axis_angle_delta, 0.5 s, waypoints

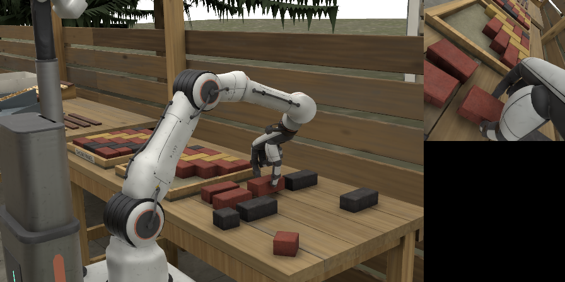R 650 184 62, 0 0 -100, 1 100 0, 31, tips 22 30 177, 23 103 178, 9 62 91, -14 58 81, -31 59 74. Base. Camera -478 -1096 630, 56 79 -25, 81 -59 -3

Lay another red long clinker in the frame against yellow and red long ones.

position: -3.1 5.9 7.0; rotation: 0.00 -0.01 -1.00 12.6; gripper: 1.6; thumb: 0.3 4.0 -1.2; index: 0.4 -3.7 -1.2; middle: 0.0 0.2 -0.2; ring: -0.1 0.2 -0.2; little: 0.0 0.0 -0.1
base: 0.0 0.0 0.0
